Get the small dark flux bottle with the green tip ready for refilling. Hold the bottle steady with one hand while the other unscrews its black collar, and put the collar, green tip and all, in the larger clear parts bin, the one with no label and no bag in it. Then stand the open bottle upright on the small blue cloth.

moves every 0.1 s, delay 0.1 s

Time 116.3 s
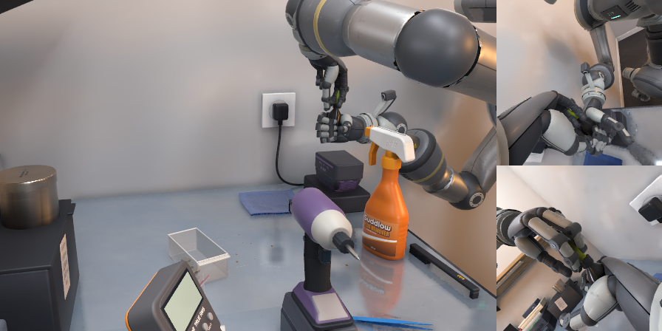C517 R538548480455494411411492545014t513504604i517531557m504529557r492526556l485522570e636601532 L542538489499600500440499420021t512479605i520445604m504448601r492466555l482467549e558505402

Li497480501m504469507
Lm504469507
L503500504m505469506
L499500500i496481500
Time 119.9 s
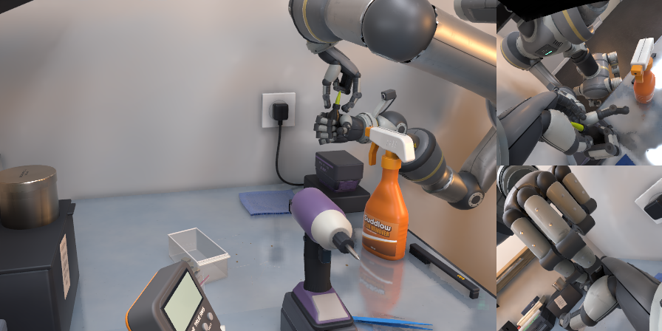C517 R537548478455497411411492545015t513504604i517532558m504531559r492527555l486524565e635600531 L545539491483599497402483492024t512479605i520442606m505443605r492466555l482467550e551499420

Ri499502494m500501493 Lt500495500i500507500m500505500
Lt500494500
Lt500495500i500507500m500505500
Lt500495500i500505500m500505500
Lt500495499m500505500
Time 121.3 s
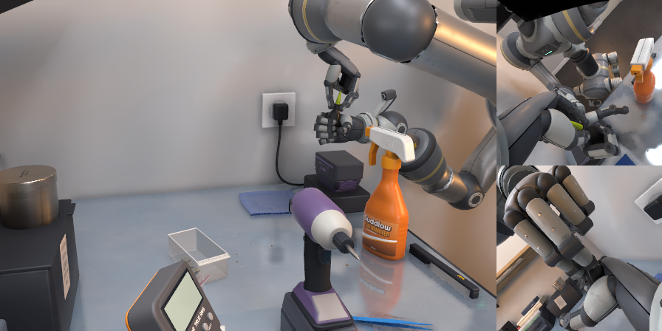C517 R537548478455496411411492545015t513504604i518532558m505531558r492527555l486524564e635600531 L545539491483599497402483492006t512471604i521454605m505451605r492466551l483467547e551499420

Ri500497503m500498505r500499507l499506509 Lm499506498r500500498l500500498
Ri500498505m500502510r500502510
Ri500500507m500502510r500503510l499507509
Ri501502509m500504511r500504511l498508509 Lm500506497r500499498l500499498
Ri500500506m499503509r500503509l498507507
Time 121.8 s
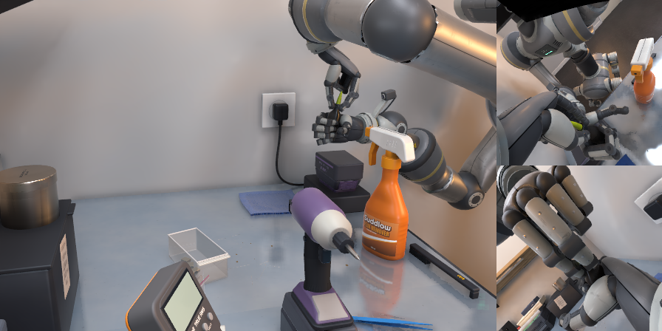C517 R537548478455496411411492545015t513503604i518530563m505531567r492528564l484529573e635600531 L545539491483599497402483492006t512471604i521453605m505451605r492467549l482467545e551499420

Ri499498504m499501507r500501507l499505506 Lm500507496
Ri499497503m500500505r500500505l499504504 Lr500499499l500499499
Ri499498503m500499504r500499505l500503504
Ri500499504m500499504r500500505l499503504
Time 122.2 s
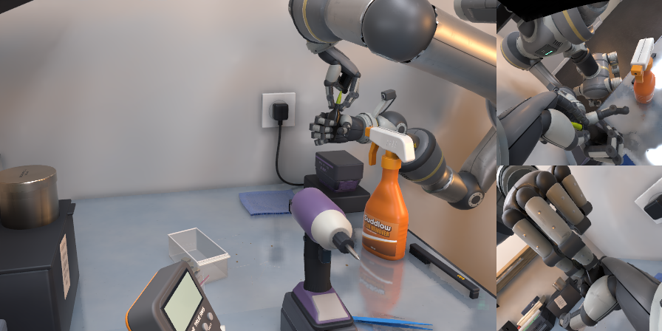C517 R537548478455497411411492545015t513504604i517529570m505533576r492530574l481536581e635600531 L545539491483599497402483492006t512471604i521453605m505451605r492466547l482465543e551499420

Ri499499504m500499504r500501505
Ri500499504m500500505r500501505l499503503 Li498508497r499499500
Ri500499504m500500505r500501505l499503503
Ri500500504m500501505r500501505l499503503
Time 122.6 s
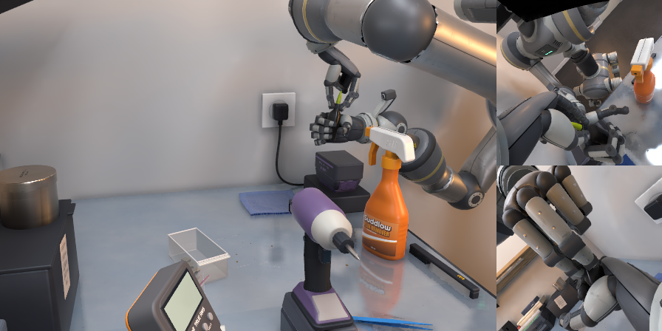C517 R537548478455496411411492545014t513504604i517527575m505532582r492531580l480540585e635600531 L545539491483599497402483492006t512471604i521454605m505451605r492465547l482465542e551499420

Ri500500505m500501505r500502505l499503503
Ri500501505m500501505r500502505 L497499499501500496500
Ri500501505m500501505r499502505 L494499498502500491500
Ri500501505m500501505r499502505 L493500498502500489500
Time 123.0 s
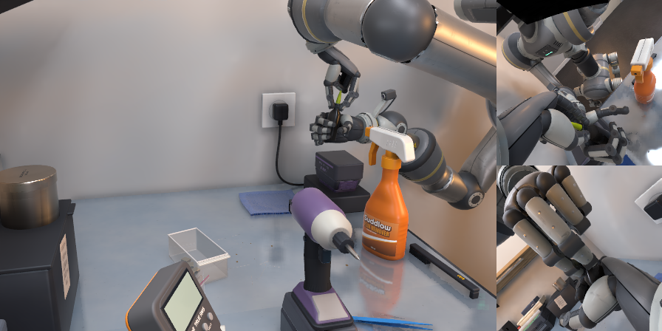C517 R537548478455496411411492545014t513504604i517527581m505534588r492533587l478543589e635600531 L545539491486599497401485492006t512471604i521454605m505451605r491464547l482465542e551500420

Ri500501505m500502505r499502504 L494500498502500489500
Ri500501505m499502504 L497499499
Ri500502504 Lt502489497i497506498m500506498
Ri500502505 L500500500500500500500t502491497i498505498m500505498
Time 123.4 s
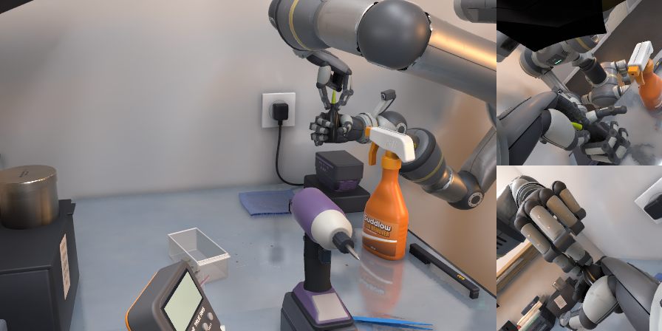C517 R537548478456497411411492545016t513504604i517529587m504536595r491535592l478544590e635600531 L543539490500600500400500492006t512471604i521454605m505451605r491464547l482465542e550502421

Ri500503504
Ri500503504 Lt502490497
Ri500503504 Li498506498
Ri499496494m501492491r502490490l505490494
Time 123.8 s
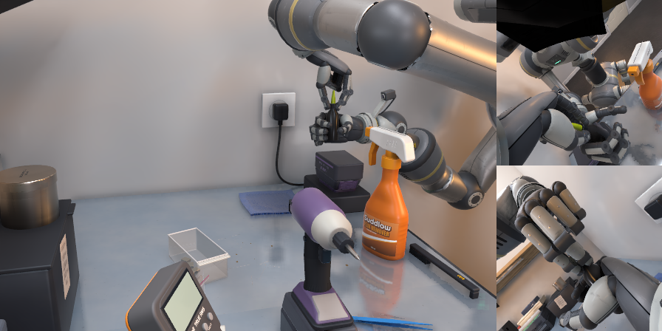C517 R537548478456497410411492545018t513504604i517532593m504536596r491535592l478544590e635600531 L543539490500600500400500492006t512471604i521454605m505451605r491464547l482465542e550502421

Ri499494493m502489489r502489489l506489494 Lt502489497
Rm501490489r501490489l506489493
Ri500497494m499492488r501492488l505490492 Lt502488496i498507497
Ri500498495r501494490l504491491
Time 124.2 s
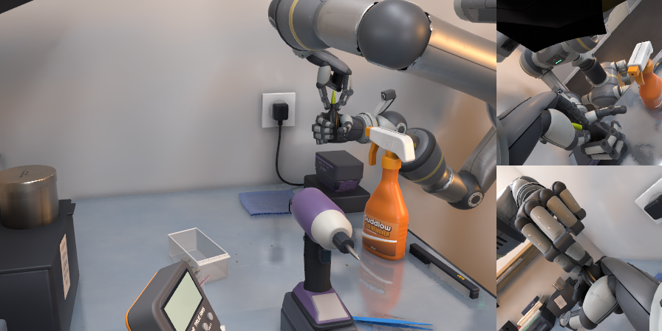C517 R537548478456496410411492545011t513504604i516527588m506527586r493525582l482534584e635600531 L543539490500600500400500492007t513471604i520453606m505451605r491464547l482465542e550502421

Ri500498495m499497492r501496491l504493492 Lm500506497
Ri500499495m500500494r500499493l503496493
Ri500499495m500500495r500501495l503498494 Lt501488496
Ri500500495m500501495r499501496l502499495 Li499508497
